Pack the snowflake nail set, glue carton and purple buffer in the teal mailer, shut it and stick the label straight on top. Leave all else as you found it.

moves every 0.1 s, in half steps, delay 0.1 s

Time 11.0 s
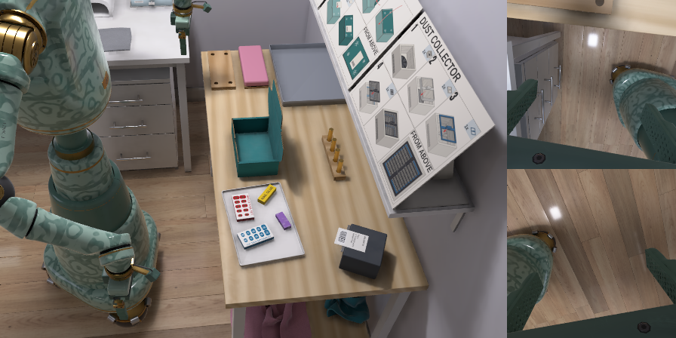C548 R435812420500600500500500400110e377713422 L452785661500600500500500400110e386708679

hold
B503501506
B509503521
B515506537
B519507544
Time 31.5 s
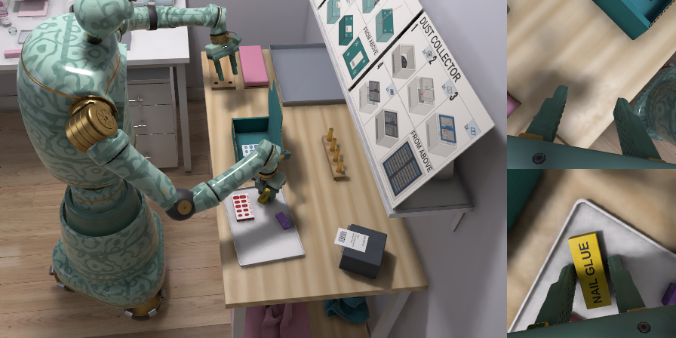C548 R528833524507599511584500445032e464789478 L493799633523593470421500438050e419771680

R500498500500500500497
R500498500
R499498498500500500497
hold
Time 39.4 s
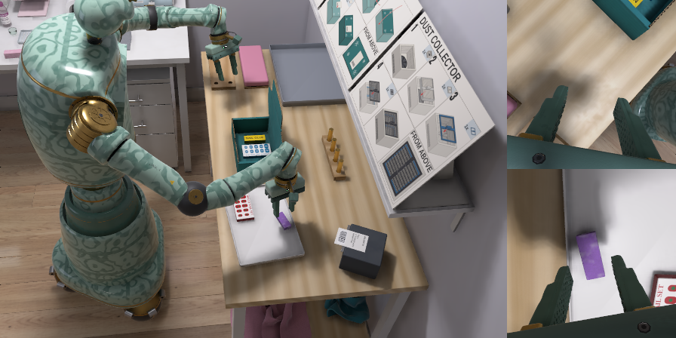C548 R540823499505599488411499455044e475771469 L493799633523593470421500439050e419771680

hold
hold
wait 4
R498498501
hold
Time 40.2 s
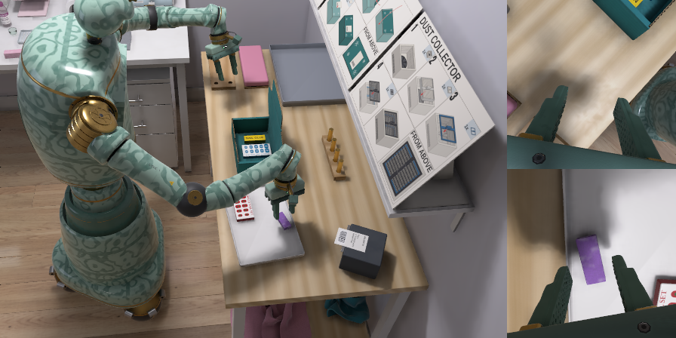C548 R540824499506599488411500455044e474772469 L493799633523593470421500438050e419771680

hold
hold
R494510512500500500497
R489524522500502500500
R491528519499502498497
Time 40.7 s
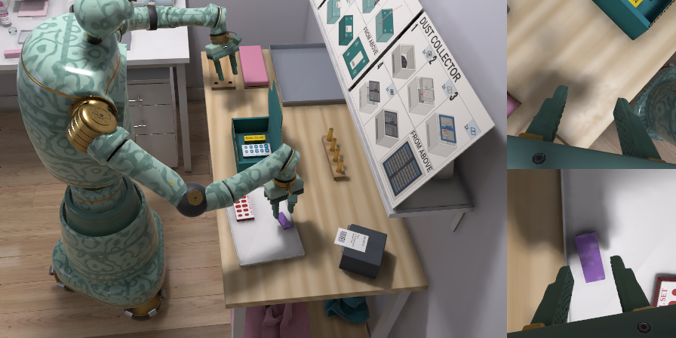C548 R539825500506599488411500455041e474772469 L493799633523593470421500438050e419771680

R496526508
R497524502500500500500
R498520501
R498514501
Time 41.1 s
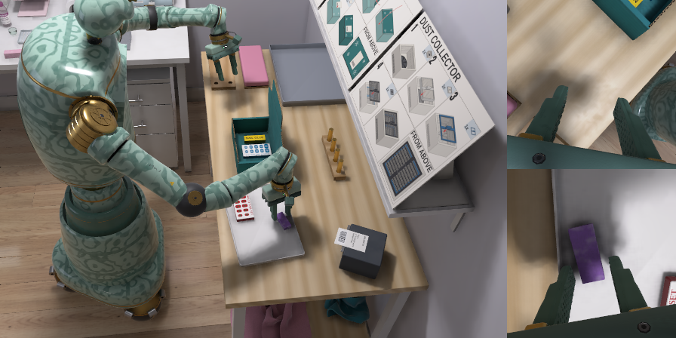C548 R538831502506599488410500456038e473775471 L493799633523593470421500438050e419771680

R500508500
R500504500500500500497
hold
hold
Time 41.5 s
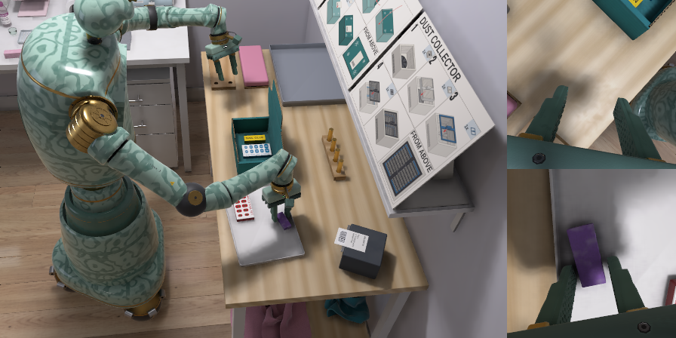C548 R539833502506599488410500456035e473775472 L493799633523593470421500438050e419771680

R499498498500500500497
hold
R498498501500500500497
R498498501
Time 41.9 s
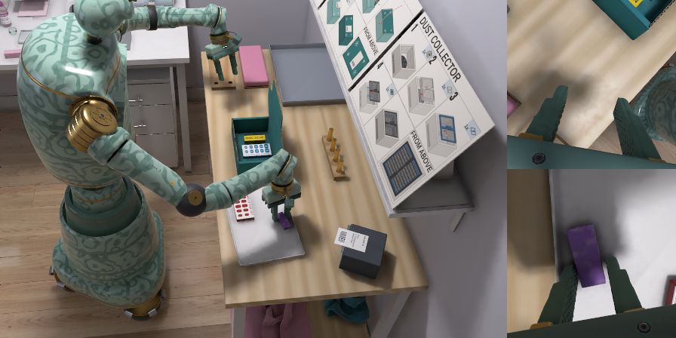C548 R539833502506599488410500456029e473775472 L493799633523593470421500438050e419771680

R500498500500500500497
hold
R500500500500500500497
hold
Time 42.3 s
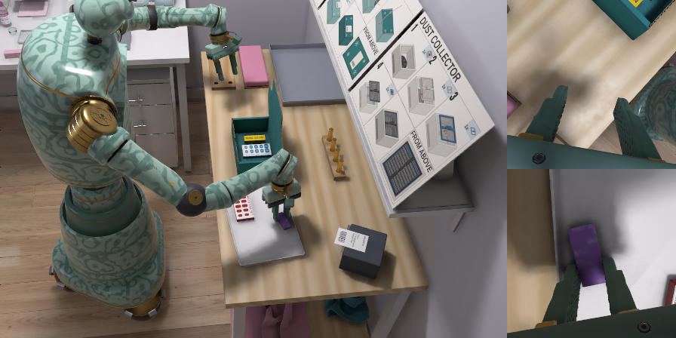C548 R539833502506599488410499456025e473775472 L493799633523593470421500438050e419771680

R498498501500500500497
hold
R499500498500500500497
R499500498
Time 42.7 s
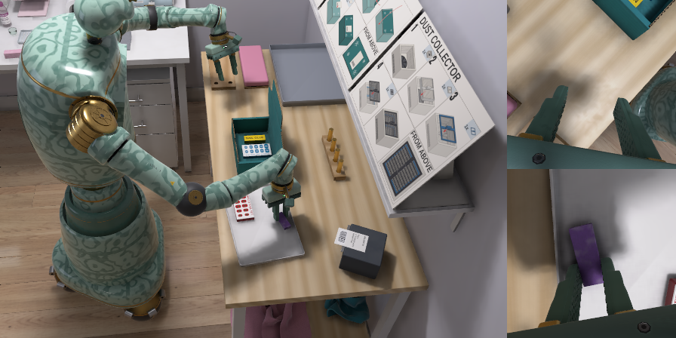C548 R539833502505599487410499456022e473775472 L493799633523593470421500438050e419771680

hold
R500494500500500500497
R500466500
R498434501
R492426503502496499500
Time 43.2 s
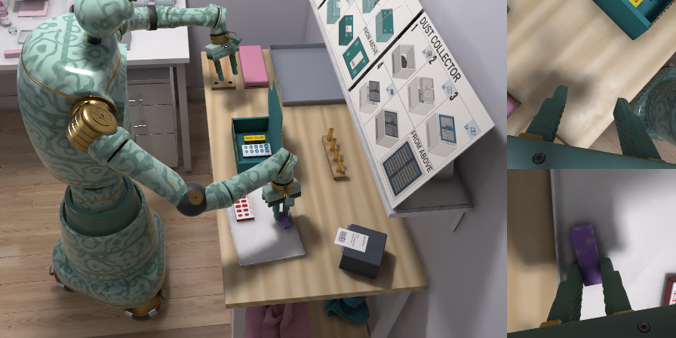C548 R539830502505599487410499456020e473774471 L493799633523593470421500438050e419771680

R485436503500488500500
R474452508500478500500
R465466513500470500500
R457476516500466503500
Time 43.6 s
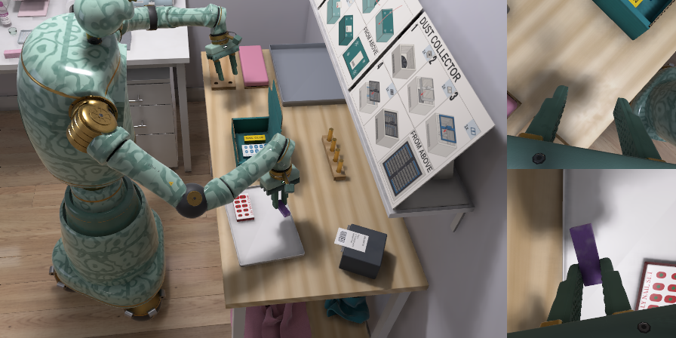C548 R536817503508599488414501448020e474770466 L493799633523593470421500439050e419771680

R455478517500464503500
R456482521500464500500
R455484527500464500500
R457486536500464503500
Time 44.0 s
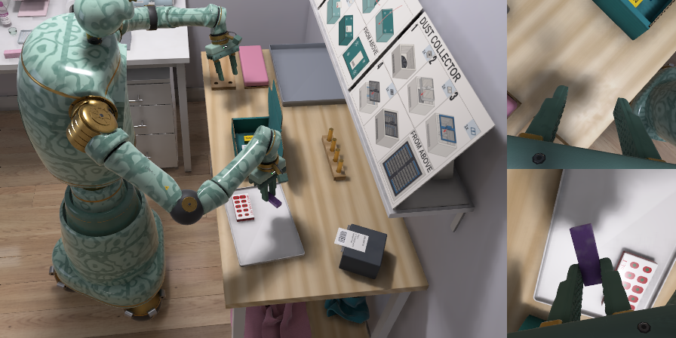C548 R527812507511599490430501428020e471770461 L493799633523593470421500439050e419771680

R457488543500464503500e499506506
R458492552501464502500
R460496558501464502500
R465498564500464500500
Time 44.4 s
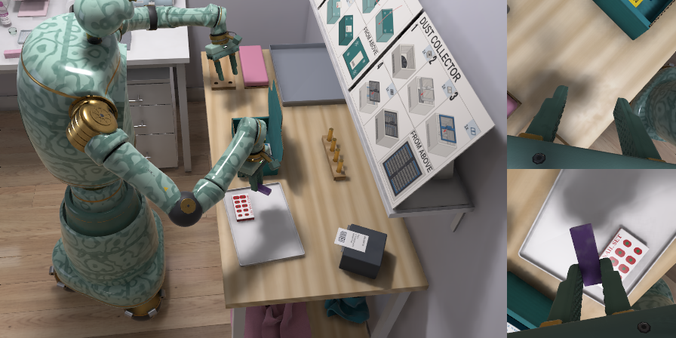C548 R518810515512599493452500412020e470771461 L493799633523593470421500439050e419771680

R471498567500466500500
R477500568500466500500e514514544
R484500570500464500500e511518551
R490502573501464502500e512518555
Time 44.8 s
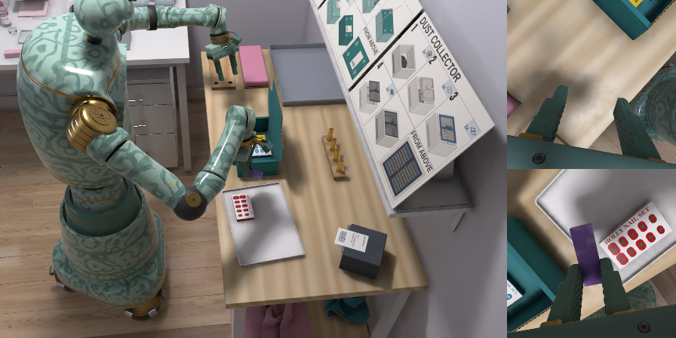C548 R511809529514599497476500403020e473773468 L493799633523593470421500438050e419771680

R496504574501464502500e513514560
R499504574500464500500e509514562
R500502569500468500500e505512560
R498502543502480499500
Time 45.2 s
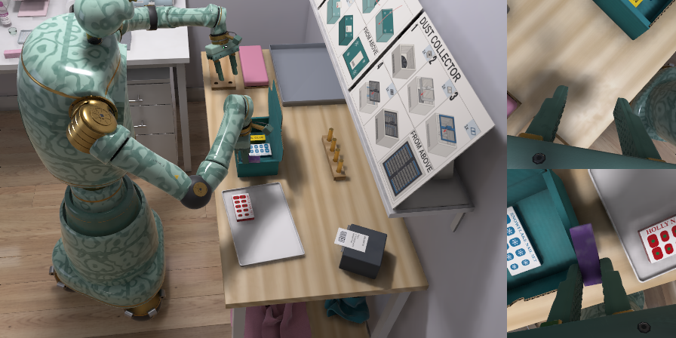C548 R510810545513599500503500400020e475776481 L493799633523593470421500438050e419771680

R499500516
hold
hold
R517504520
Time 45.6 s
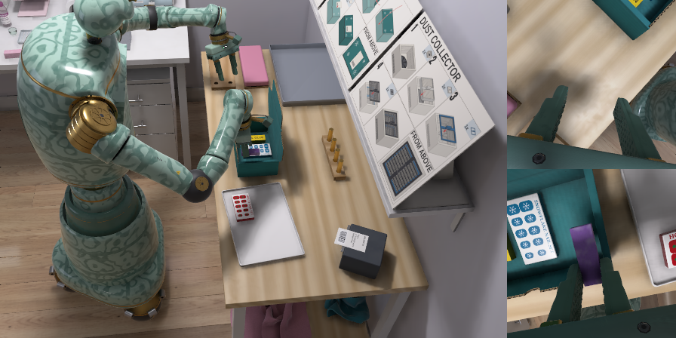C548 R510811550513599502512501401020e475777486 L493799633523593470421500438050e419771680

R534510537
R535520539
R526532530
R514550517
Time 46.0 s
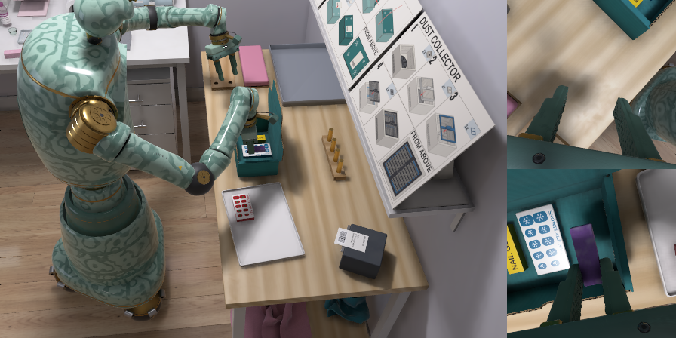C548 R515813557513599502512500401020e476778493 L493799633523593470421500438050e419771680

R507564507
R501568502
R500560500
R499544498
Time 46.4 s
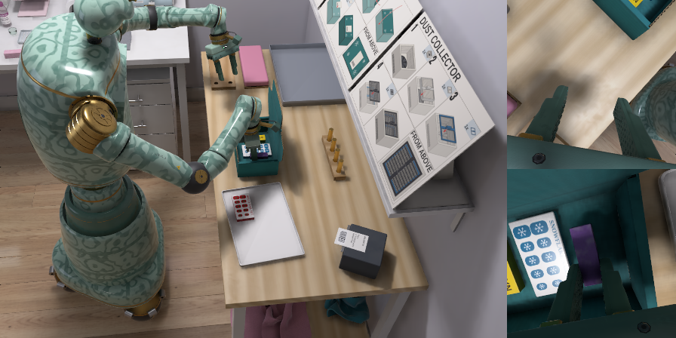C548 R517825559513599502511501401020e472783497 L493799633523593470421500438050e419771680

R499528498
R499512498
R497504500500500500514
hold
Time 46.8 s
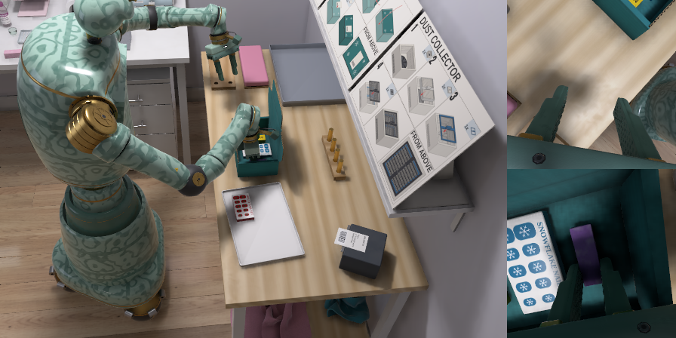C548 R517832559513599502512501401020e470785497 L493799633523593470421500438050e419771680

hold
R500498500
hold
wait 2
R497472500
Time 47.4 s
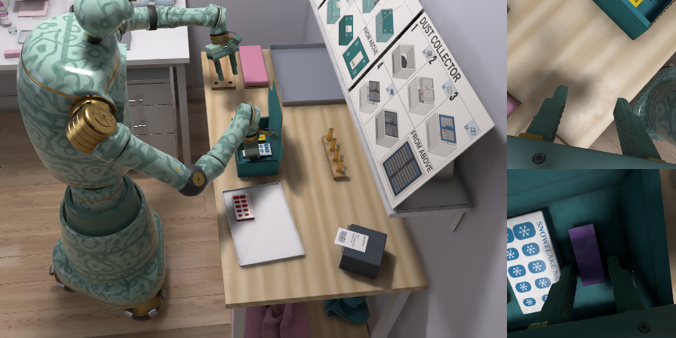C548 R517832559513599502512501401034e470785497 L493799633523593470421500438050e419771680

R494442499
R489416498
R482408495498498501500
R486418490498490501500
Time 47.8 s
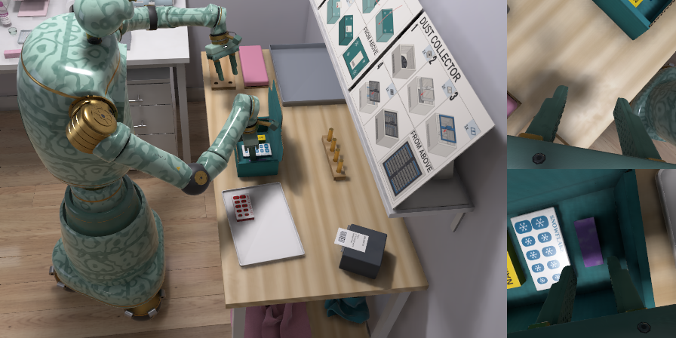C548 R515819559514599502512501401034e473782496 L493799633523593470421500439050e419771680

R490436485498482501500
R495454476498472501500e510484476
R498466472498466501503
R501472470498464501500
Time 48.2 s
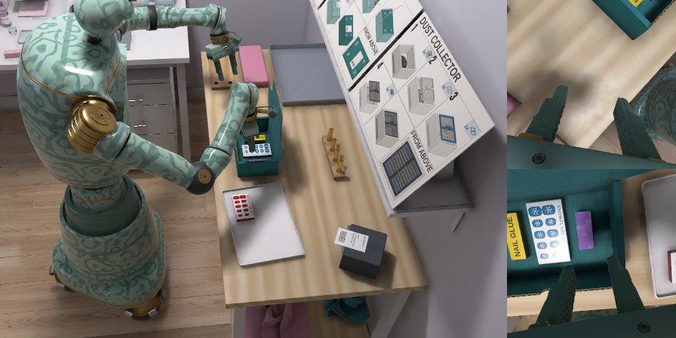C548 R513807555513599504527500404034e477776492 L493799633523593470421500439050e419771680

R501472470500464500500
R501472470501462502500
R501472470500462503500
R502474472498464501500
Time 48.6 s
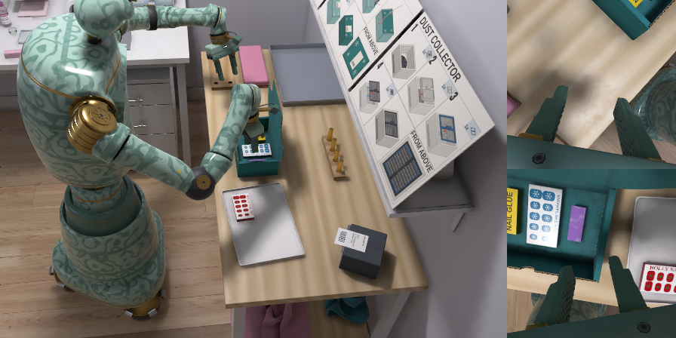C548 R514801549511599508552501415037e477775485 L493799633523593470421500439050e419771680

R503474473498464501503e505478472
R507474475500464500500e505478477
R511476478500464500500e505478479 L500498497
R513478481501464502500 L508494494503504500500
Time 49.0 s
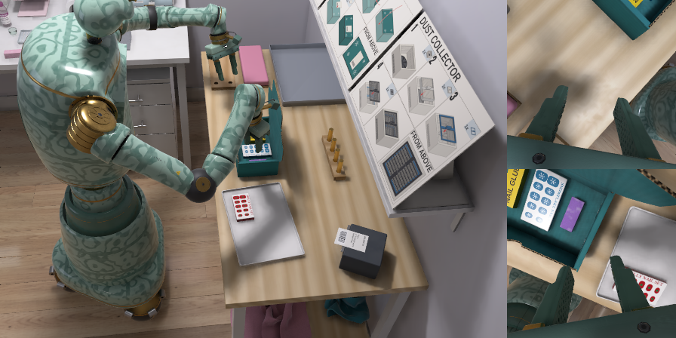C548 R515796543509599510573500432040e478770480 L493799633523593470421500438050e419771680

R517476483503464500500 L519488489503510500497
R521478488502466499500e507486495 L533480481504516502500
R525478490502466499500e509480499 L546474475507520503497
R530480494502464499500e509482506 L559468468510524503500
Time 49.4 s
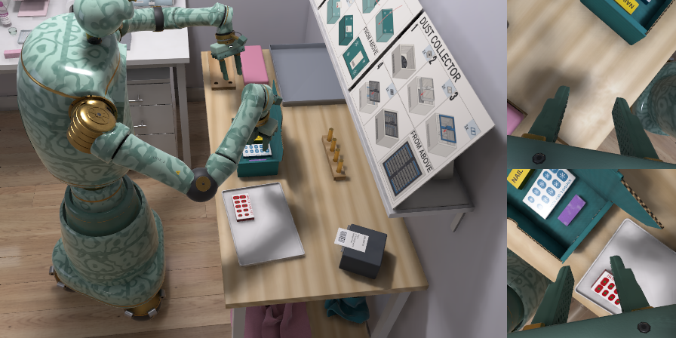C548 R520791540506599513589501454040e479767478 L498796630519594471416500446044e425770678

R534480496504464499500e509484513 L567464463511528505497
R538480498504464499500 L569462459511530505500
R540480501503464498500 L569462459510530503500
R540482501505464497500 L568466457508530501500
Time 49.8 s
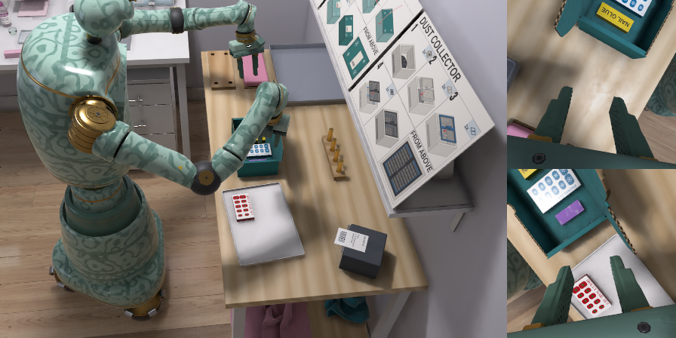C548 R527787539502599517598502479040e481763481 L513789623509596474407500464041e444764667

R540482501505464497500e513476525 L565472454508528501500
R541482503505464497500 L561476447507526500500
R540482501503468498500 L555482449507522500500
R523488501502480499500 L533490467506512498500
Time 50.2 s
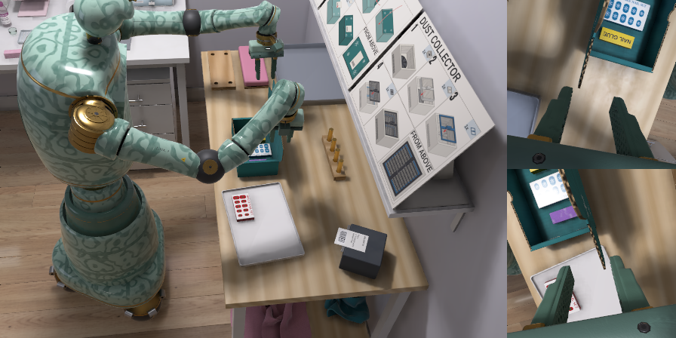C548 R536784540498598520600501506040e484759487 L527784613502597478401499484041e460756651

hold
R498498501
L498500501499500498500
hold
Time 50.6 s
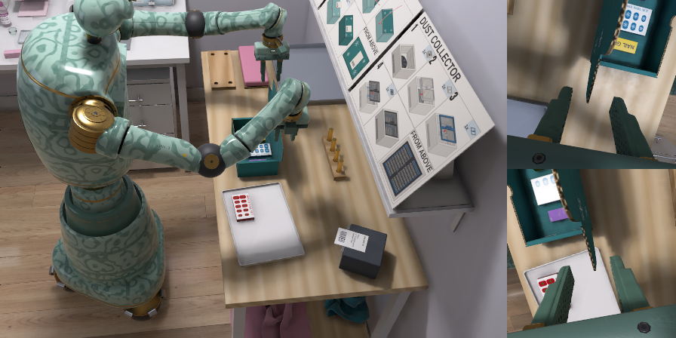C548 R538783540497598520599501512040e485757491 L529783610502598480401500488041e464753644

hold
R499520506502500499489 L498520497500500500488
R498540511500500500480 L498542494500498500479
R498550514 L500552493e493540490
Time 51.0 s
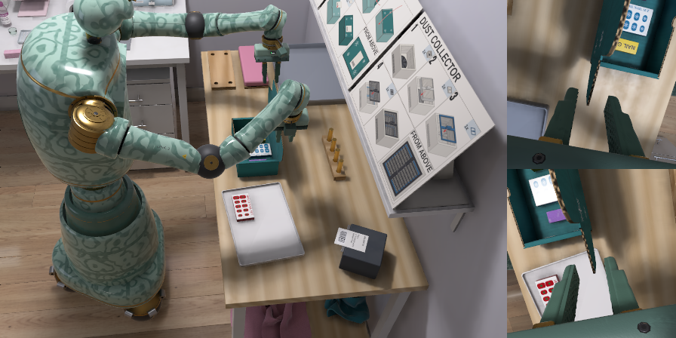C548 R538786541497598521599500512020e485758491 L529786610502598480401500488020e464754644

R498544511 L500544493
R496528505 L498528494
R498508501
hold
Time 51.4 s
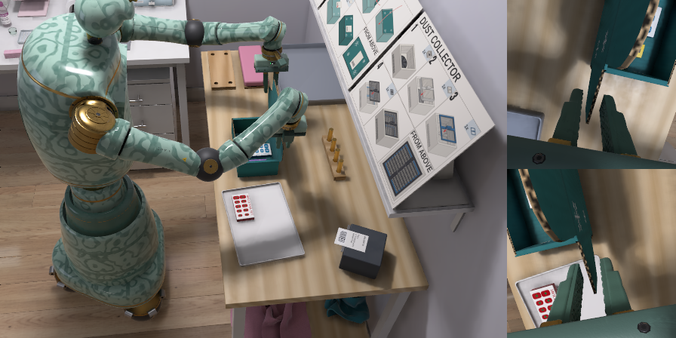C548 R538793543497598520599501512020e483763493 L530794608502598480401500487020e463760642

hold
hold
R497498500502498499480 L500498500500500500480
hold
R499500498500500500500
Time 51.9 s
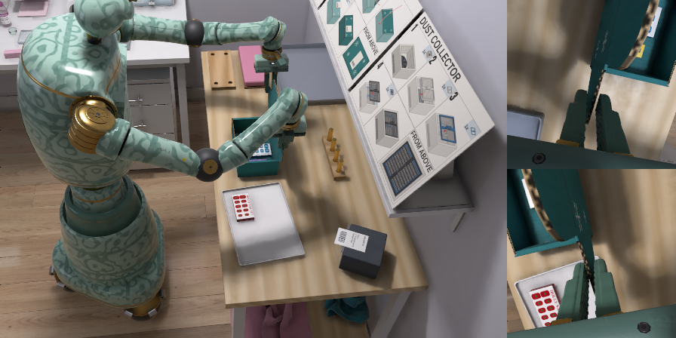C548 R538794543497598521599500512002e483763493 L530794609502598480401500487002e463760642

R500500500
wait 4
L497498500
hold
hold
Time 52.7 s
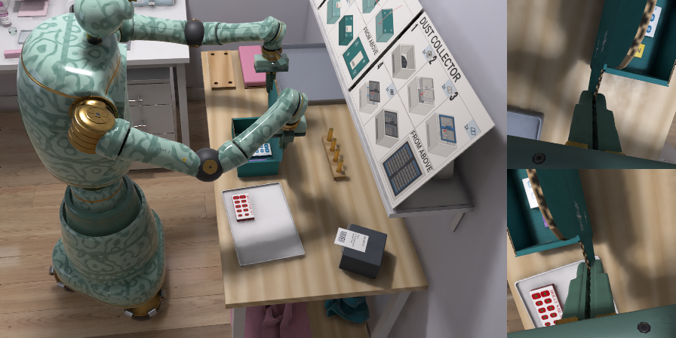C548 R538794543497598521599500512002e483763493 L530794608502598480401500487002e463760642

hold
R494500499500516500500 L494498499500486500500
R490500500500532500500 L489498498499470498500
R487500502499538498500 L488498496499462498500
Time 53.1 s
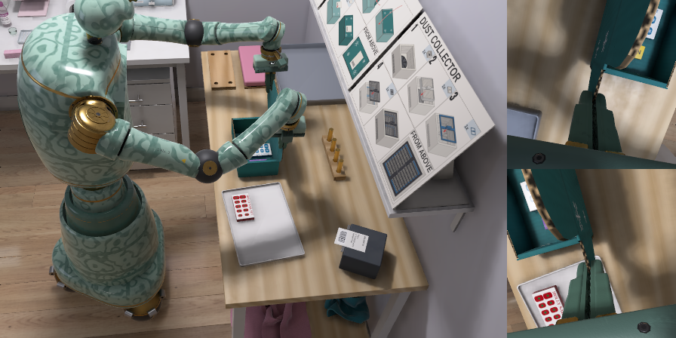C548 R537794543499598521600500505002e483764492 L529794608504598480402500480002e462761643

R487500502500538500500 L488498496500462500500
R487500502498536501500 L489498495498462501500
R487500502498536501500e494508492 L488498494498464501500
R488500504500538500500 L488498494500464500500
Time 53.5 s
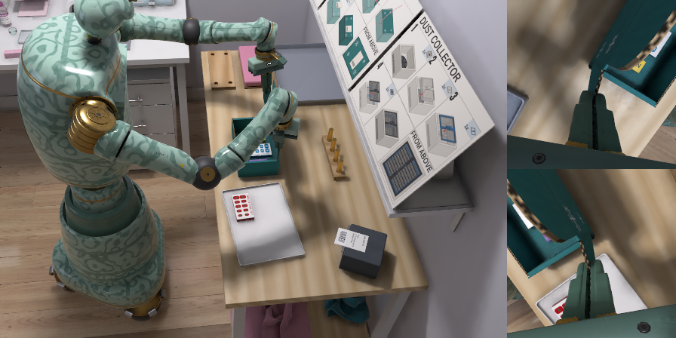C548 R535794543505598521597500477002e482766488 L527794608510598482411500454002e460762647

R488500504500538500500 L488498494499462498500
R488500504500538500500 L490500493499462498500
R487500506498536501500 L490500493499462498500
R487500506500536500500 L490500493500464500500
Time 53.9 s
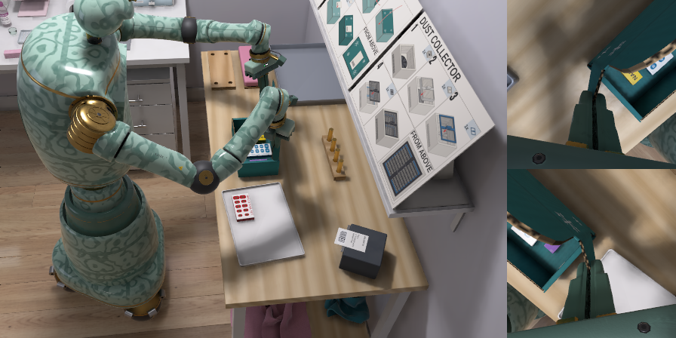C548 R533794544511598519587499451002e480768485 L525794606515598485427501431002e458763650

R487502506500538500500 L490500490500464500500e498504501
R490502507500538500500 L490500490499464498500
R490502507500536500500 L490500490499462498500
R490502507500536500500 L493500490499464498500
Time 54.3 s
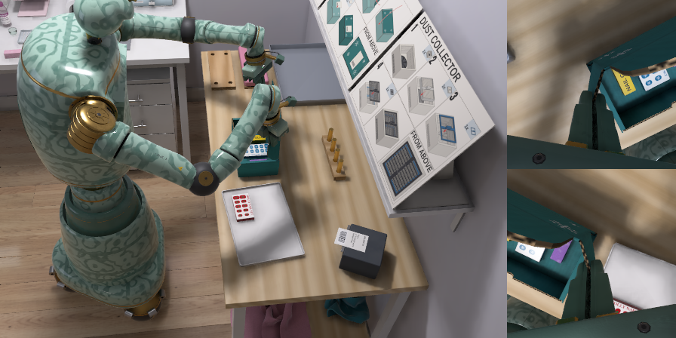C548 R530794545517597515571499429002e480768484 L523794604520597490449502414002e457763651

R490502510500536500500 L493500490499464498500
R490502510502536499500e500502507 L492500489498462497500
R490504510502538499500 L492502489498462497500
R490504510502538499500 L494502487498464497500
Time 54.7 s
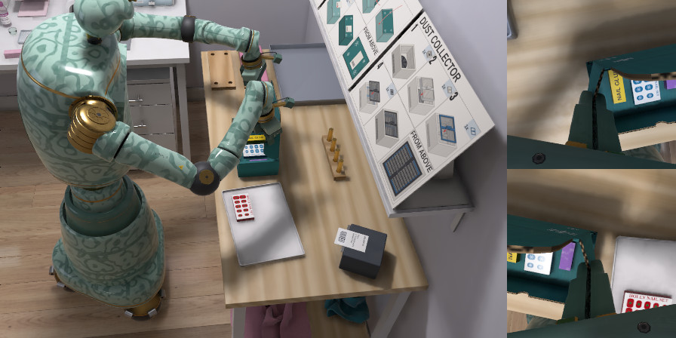C548 R528794547522597511549499413002e480767484 L521794602524597495474502403002e457762651

R493504510502536499500 L495502489498464497500
R493504510502536496500 L495502489498464497500
R493504510502536496500 L495502489498464494500
R493504510502536496500 L496502488497464495500
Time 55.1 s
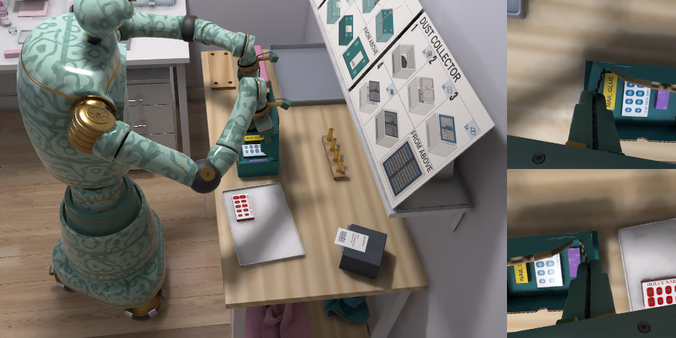C548 R527794549528596506523499403002e481766485 L520795599528596501501501400002e458761651

R493506510504534495500 L495504489497466492500e503506490
R485512506506522484500 L487510492499478481500
R476518500505508472500e478542479 L478516496501490470500
R472524498503500466500 L472522498503498466500
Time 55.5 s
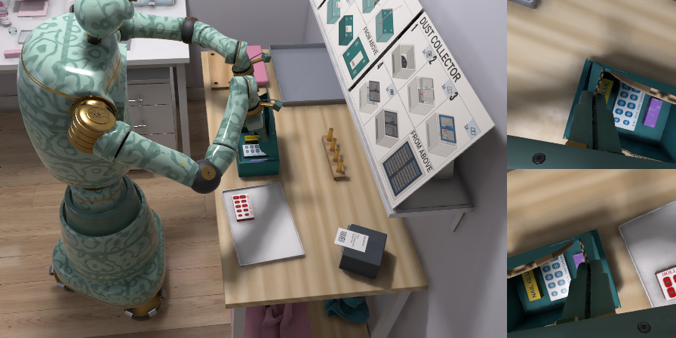C548 R524796551539592503503502400002e481767485 L518796597538592507521499402002e458763650

R473526497503500466500 L472524498503500466500
R475528496503500466500 L473524497503500466500
R475530496501500467500 L475526496503500466500
R477530495501498467500 L476528497504502468500
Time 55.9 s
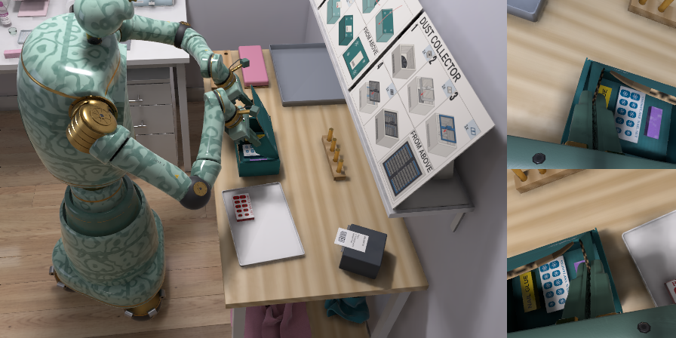C548 R519800550562578506504505400002e474777479 L513801597562578510521496402002e451771655

R478532496500498468500 L477528499504504468500
R480532497500498468500 L480528499507504468500
R482534495499496467500 L482530498506504467500
R485536496499496467500 L484530499506504467500e471520508
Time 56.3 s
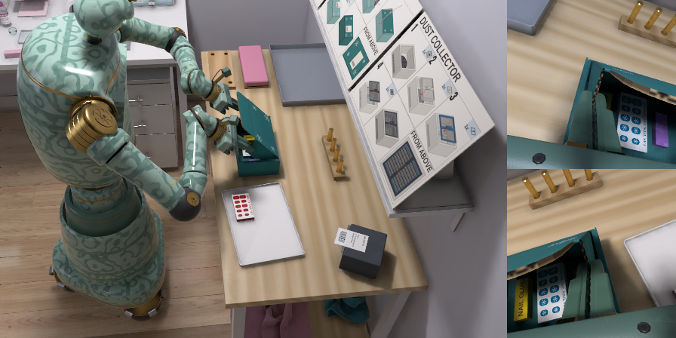C548 R515806550581559509507505400002e468783474 L509806597580558512517497402002e443779658

R488534496499498467500 L486530498505504469500e479516505
R490522497499498481500 L490518500505502482500
L494508499
hold
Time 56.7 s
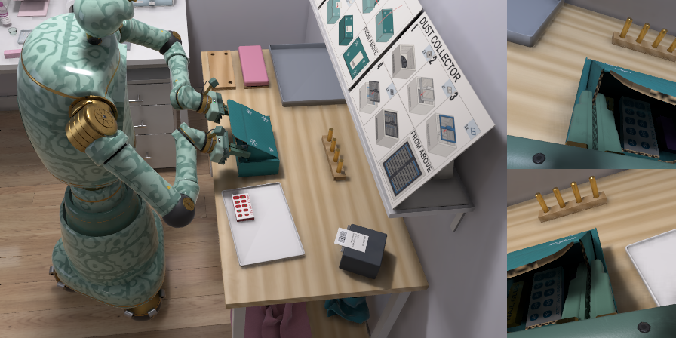C548 R512810549590541511510504401002e464786471 L506811597590541513515498401002e438783659

hold
L499500498498500501515
hold
hold
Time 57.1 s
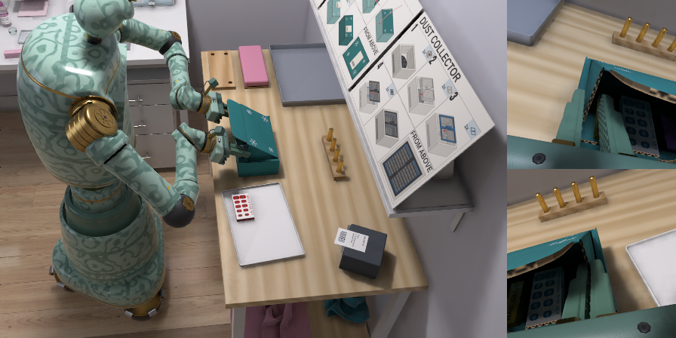C548 R512810549590541511510504401002e464786470 L506811596590542513515497401017e438783659

hold
L496498501
L476488500
L456478504500502503500
L457476526499508508500
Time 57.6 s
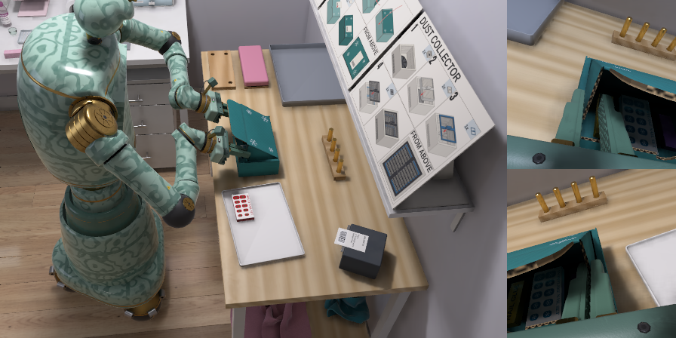C548 R512810549590541511510504401002e464786470 L504810596590542513515497401017e437784659

L471480550498512514503e475446569
L491486560498516521500
R500506500497500502500 L509488555496520525504
R499506498497500500500 L530488535495522528500
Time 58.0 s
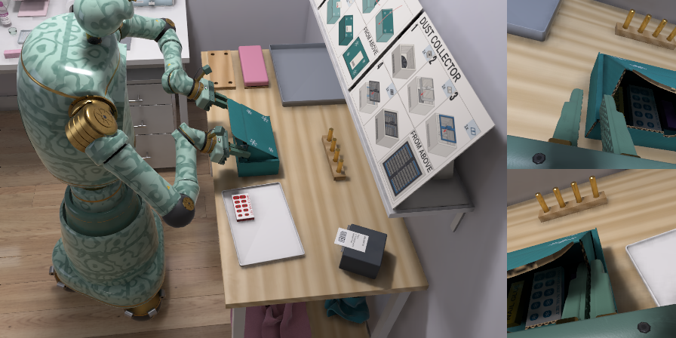C548 R512810549590541511510504401002e464786470 L498806605586551505507497400020e431775671

R499508498498500497500 L545488515495522528505
R499508498499500496500 L552488505494522529500
R499508498498500494500 L551486503494522529505
R499508498498500494500 L550486501495524531500
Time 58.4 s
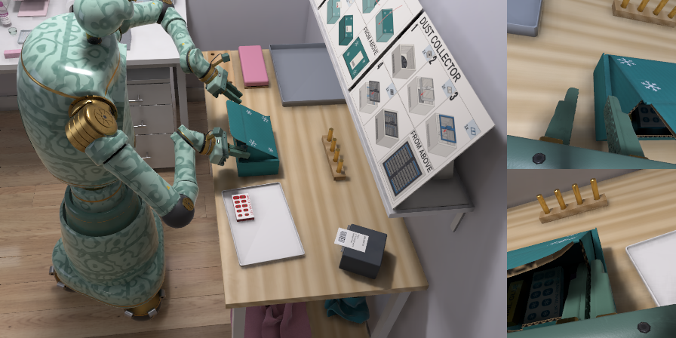C548 R512811549592538511511503401002e463787470 L506804609573567489493492401029e432761679

R499506498498500494500 L549488497495524531505
L547492487495524528500
L543496477494524526515
L538500461495524528500
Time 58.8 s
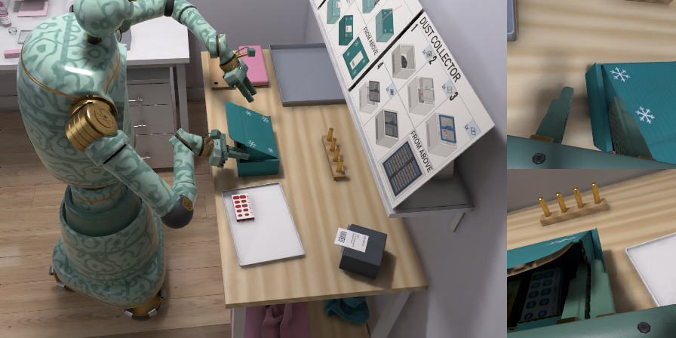C548 R512812549593534511511502401002e463787471 L517802609555580475478485404039e439752676

L534506444495524528515e565486442
Re504496499 L529512426497524527500
L526516416496524525515
L525518407496524525500
